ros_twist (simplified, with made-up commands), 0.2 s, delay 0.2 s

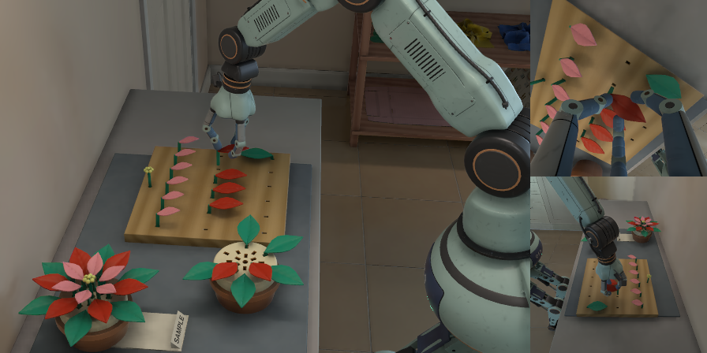R 480 -298 99, 13 0 -99, -99 -3 -13, 33, tips 0 -19 147, 24 15 147, -23 13 147. Base. Camera 318 1021 976, 5 -81 -59, -100 -7 2

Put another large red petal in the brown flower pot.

twist: {linear: {x: -0.019, y: 0.060, z: 0.061}, angular: {x: -0.01, y: -0.01, z: 1.54}}
gripper: {position: 0.019}
thumb: {thumb_x: 0.000, thumb_y: 0.000, thumb_z: 0.000}
index: {index_x: 0.000, index_y: 0.000, index_z: 0.000}
middle: {middle_x: 0.000, middle_y: 0.000, middle_z: 0.000}
cmd_vel: {linear: {x: 0.000, y: 0.000}, angular: {z: 0.00}}
